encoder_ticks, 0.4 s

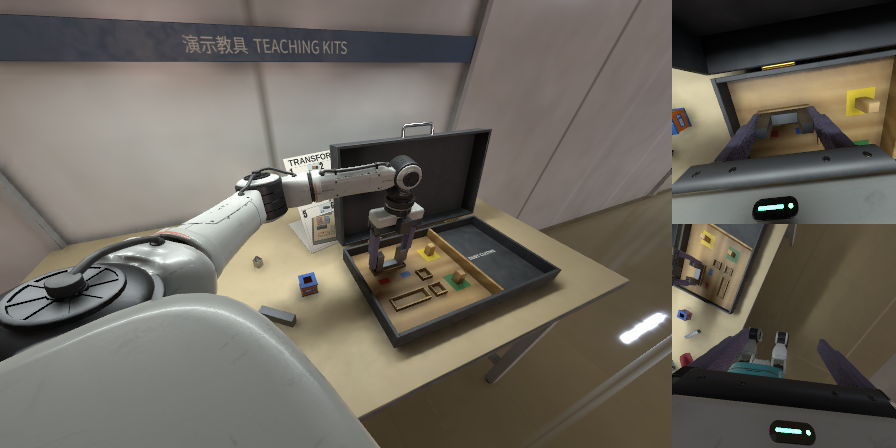R joints 154 11 -129 65 -28 104 -141, 426 -111 1235, 0 0 -100, 0 -100 0, 128. L joints 76 46 -73 78 79 -95 100, 541 315 845, 0 0 -100, 94 -35 0, 88. Torso joints 309. Base. Head 49 36. Camera 128 66 1295, 54 61 -58, 75 -66 0
3797,2173,582,2787,1733,3230,445,128,2911,2569,1219,2938,2947,970,3188,88,309,0,0,2048,2603,2452

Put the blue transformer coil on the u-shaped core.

3797,2173,582,2787,1732,3230,445,128,2911,2568,1219,2937,2947,969,3188,102,309,0,0,2048,2603,2452
